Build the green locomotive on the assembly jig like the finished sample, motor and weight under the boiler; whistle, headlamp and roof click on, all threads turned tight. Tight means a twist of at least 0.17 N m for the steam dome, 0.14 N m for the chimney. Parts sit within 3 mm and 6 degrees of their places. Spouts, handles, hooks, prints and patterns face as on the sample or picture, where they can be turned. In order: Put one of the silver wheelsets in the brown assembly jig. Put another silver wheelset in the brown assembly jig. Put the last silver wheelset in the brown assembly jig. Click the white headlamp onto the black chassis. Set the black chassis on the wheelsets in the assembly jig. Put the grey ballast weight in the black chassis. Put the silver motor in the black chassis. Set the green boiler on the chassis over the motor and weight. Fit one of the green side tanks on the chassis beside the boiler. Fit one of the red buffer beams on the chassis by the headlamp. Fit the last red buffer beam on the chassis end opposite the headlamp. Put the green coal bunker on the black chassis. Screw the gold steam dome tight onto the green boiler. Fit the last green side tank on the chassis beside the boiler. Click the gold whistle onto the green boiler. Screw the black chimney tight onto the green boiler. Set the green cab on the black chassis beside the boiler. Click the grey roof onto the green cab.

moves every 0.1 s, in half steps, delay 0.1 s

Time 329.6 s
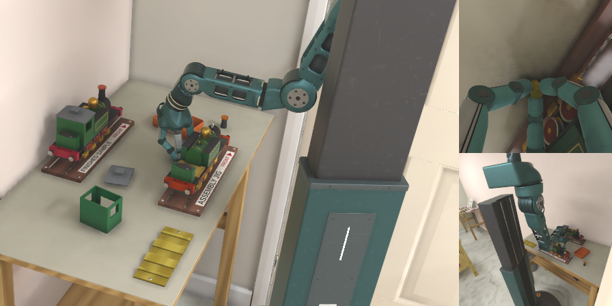C532 R498747642521598494592479467009t500487652i512507653m489506652e568682631

Rt500509496
hold
hold
hold
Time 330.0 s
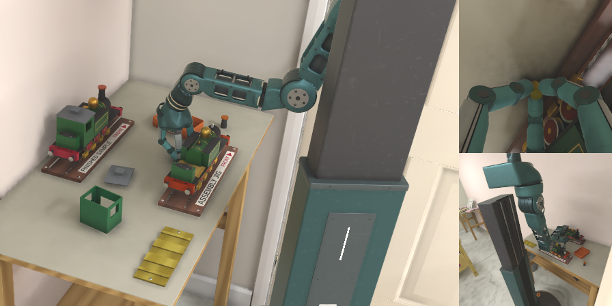C532 R498747642521598494592479467009t500488652i511507652m489506652e568682631

hold
hold
R500490500
R500476500
R500460500
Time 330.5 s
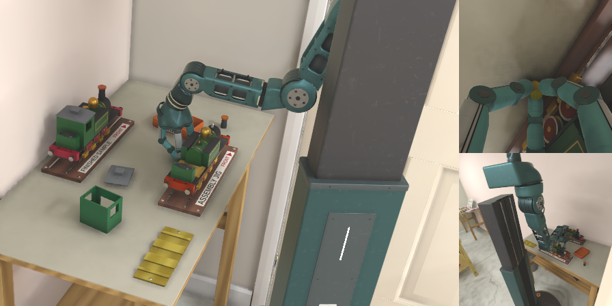C532 R498745642520598494592479467009t500488652i511507652m489506652e568682631

R500446500
R497430497501502502500
R495420491502502506500
R499412477504502507500i488492493
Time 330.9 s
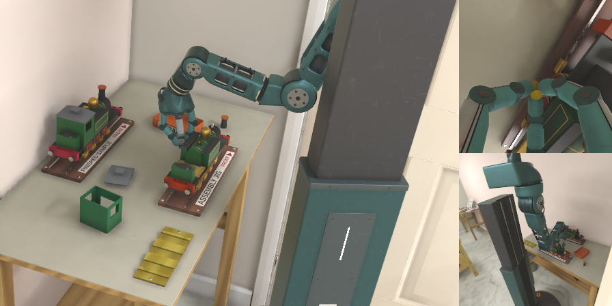C532 R498731641518598495592481466009t500488652i511507652m489506652e568682631

R508412462504500507500t500511495i486491492m512493493
R522424451502498506500t500512494i485490491m514492492
R534442446501498504500i484490490m515491491
R540462451501498502500t500512493i484490490
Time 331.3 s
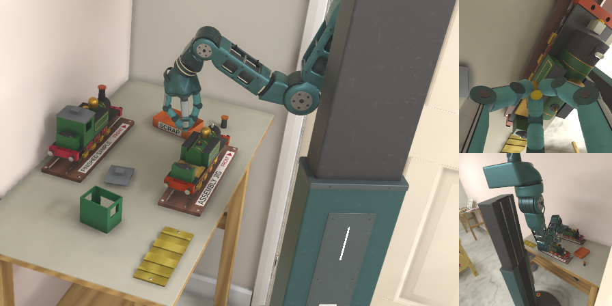C532 R501716633513599497593487466008t500488652i511506652m489506652e571683628

R541480456i484490490m514491491
R538498464500500497500
R531510475
R517518486
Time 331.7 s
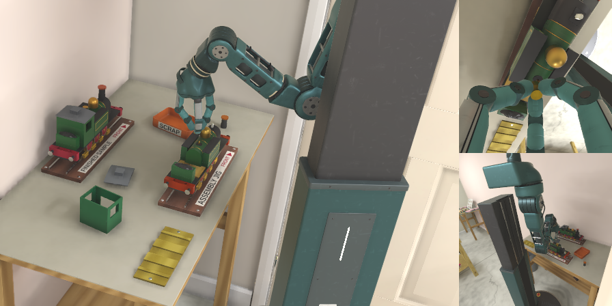C532 R509714625513599498593487467008t500488652i511506652m489506652e576684626

R508520494
R502512499500500497500t500512494i484489490
R500504500i484489490
Ri484489490
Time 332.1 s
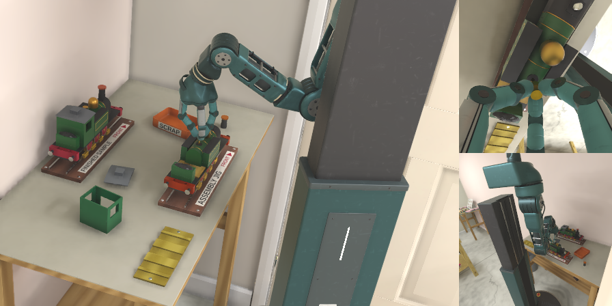C532 R510716624515599498593486466008t500488652i511506652m489506652e577685626

Ri484489490
Ri484489490
R500504500i485489490
R498508501500500503500i485489490
R501510502i485489490
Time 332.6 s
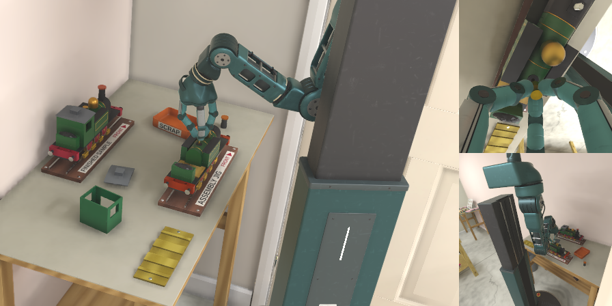C532 R510717624514599498593486467008t500488652i511506652m489506652e578685626

R501510502i485489490
R500510500i485489490
R500510500i485489490m514491491
R500508500i485489490m514491491
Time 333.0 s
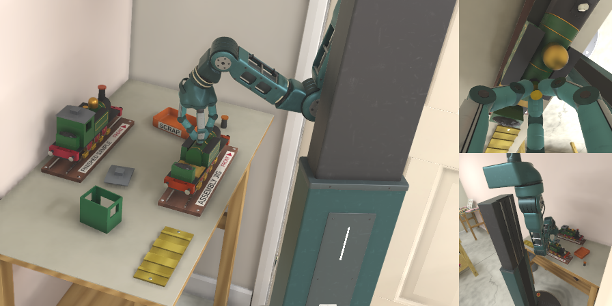C532 R510719624513599498593487466008t500488652i511506652m489506652e579685627

R500506500i485489490m514491491
Ri485489490m514491491
Ri485489490
Ri485489490
Ri485489490
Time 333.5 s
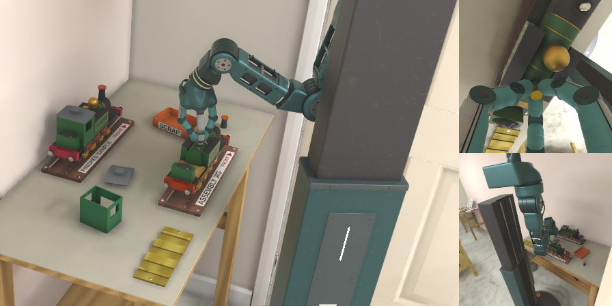C532 R510720624513599498593487466008t500488652i511506652m489506652e579685627

R500504500i485489490
R500506500i485489490
R503508500i485489490
R503510500i485489490
R503514500i485489490
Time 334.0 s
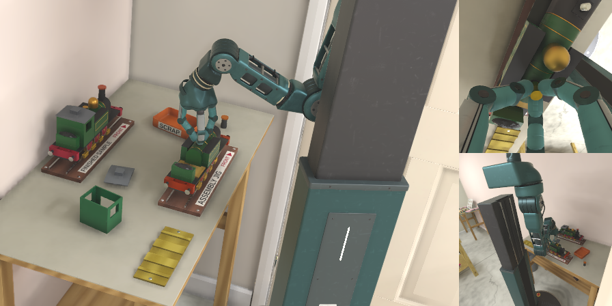C532 R510720624513599498593487466008t500488652i511506652m490506651e580685627

R503516500i485489491
R506516501i485489491m514491492
Ri485489491m514491492
Ri485489491m514491492
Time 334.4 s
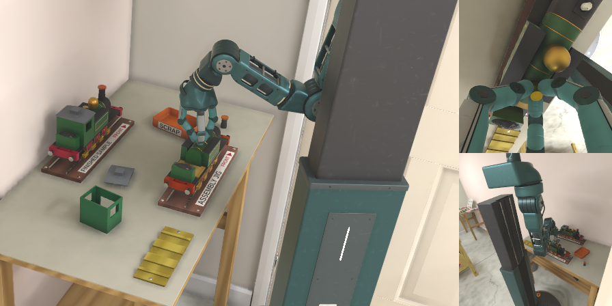C532 R510720624512599498593488466008t500488652i511506652m490506651e580685627

R501506502i485489491m514491492
R500500500i485489491m514491492
R500500500i485489491m514491492
Ri485488490
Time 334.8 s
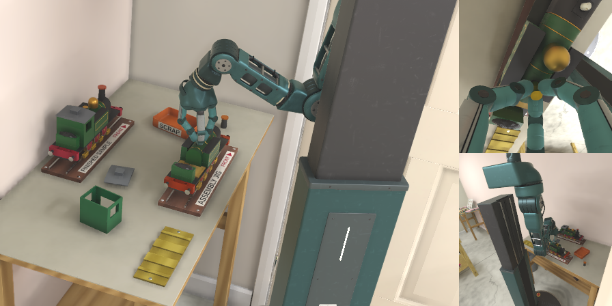C532 R510720624513599498593487466008t500488652i511506652m489506652e580685627

Ri485488490m514491491
Ri485488490m514491491
Rt500509496i489491493m511493494
R500500500t500503499i496497498m504498498
R500498500t500499500i501500500m499500500
R498498501m499501500
R500494503t500498500i501501500m499501500
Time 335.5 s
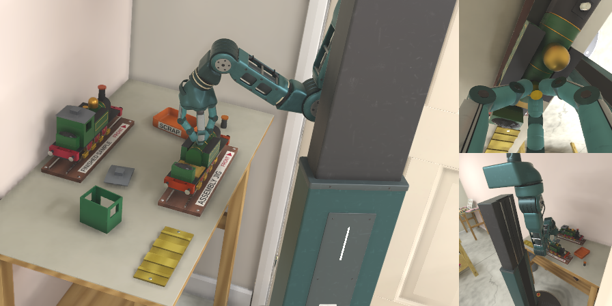C532 R510720624513599498593487466011t500486652i513507653m488507652e579685627

R500484503500502500500i502501500m498501500
R501472507500504503500t500495500i505503500m495503500
R503460526499512506500t500489500i509505500m490506500
R508454550498520507500t500484500i513508500m486508500
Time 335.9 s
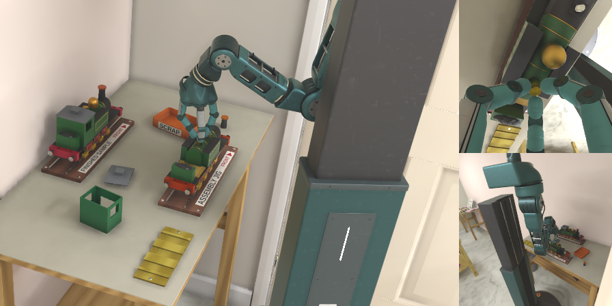C532 R510716625512599498593488465019t500482652i516509652m484509652e579685627

R514462579498532504500t500486500i512507500m488507500
R519478601498540501500
R522502614499544498500
R524518617501544494500
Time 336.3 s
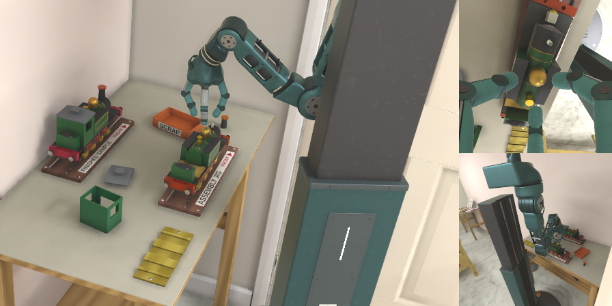C532 R513709642508599493582490444049t500467652i528516652m471517652e579685630

R527532618501544492500
R526540616501542492500
R527546615498542491500
R526548611496540493500
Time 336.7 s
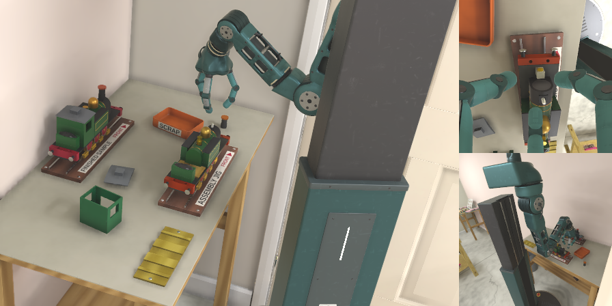C532 R519716666511599489560485422051t500466652i529517652m471517652e577684636

R527550602496536495500
R525550593495532497500
R522548580493528498500
R519544567493524501500
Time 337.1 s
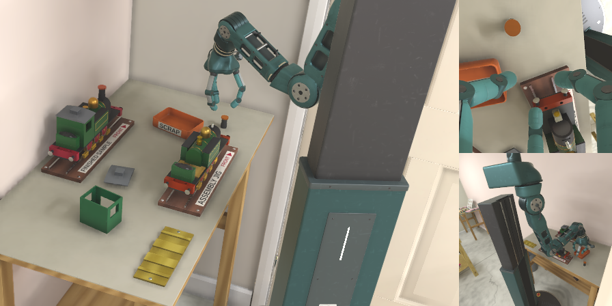C532 R524726687511598481538479410051t500466652i529517652m471517652e575683643

R516542551493520501500
R512538540493516501500
R508530525496512501500
R504522515498508501500
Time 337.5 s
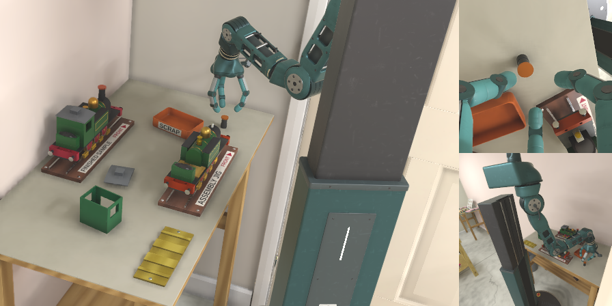C532 R527734696507596474526473407051t500466652i529517652m471517652e573681648

R502512506
R501504502500500500500
hold
hold
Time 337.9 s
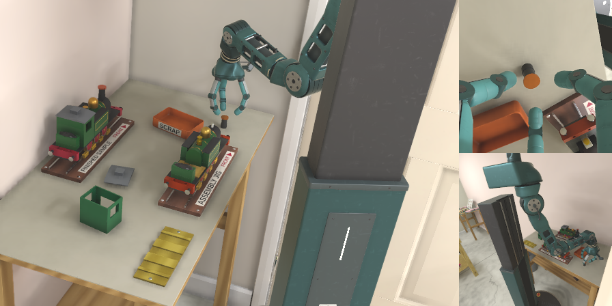C532 R528737697506596473523472407051t500466652i529517652m471517652e573681649

R497518500t500503500i498499500m502499500
R499536498t500505500i496497500m504498500
R499538498t500505500
R500528500t500505500i496497500m504498500
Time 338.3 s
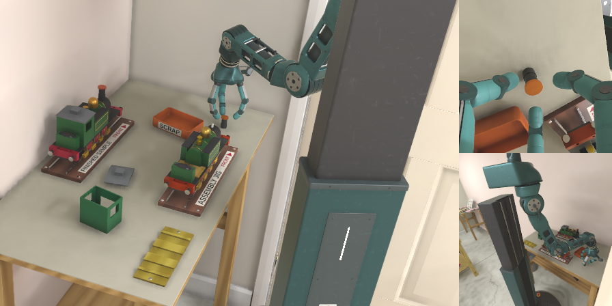C532 R527742697507596473524472407043t500471652i526515652m473515652e573681649

R500518500t500505500i496497500m504498500
R500510500t500505500i496497500m504498500
R500506500t500505500i496497500m504498500
R500502500t500505500i496497500m504498500
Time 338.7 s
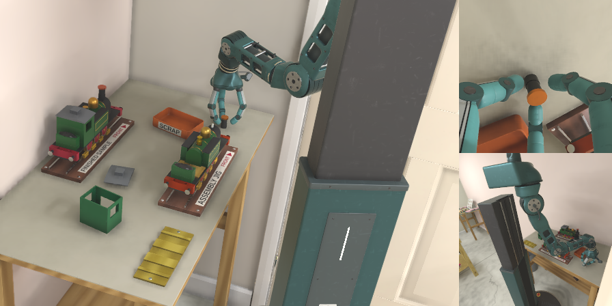C532 R527745697507596473523472407032t500477652i521512653m478513652e573681649

Rt500505500i496497500m504498500
Rt500505500i495497500m504498500
Rt500505500i495497500m504498500
Rt500505500i495497500m504498500
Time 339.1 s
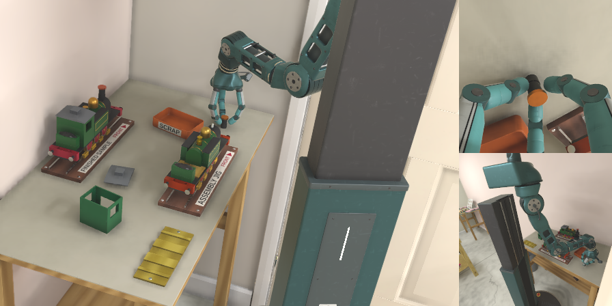C532 R527745697506596473523473407020t500483652i516509653m482510652e573681649

Rt500505500i495497500m504498500
Rt500501500i499499500m504498500
Rt500499500m504497500
Rt500505498i493496497m505497498
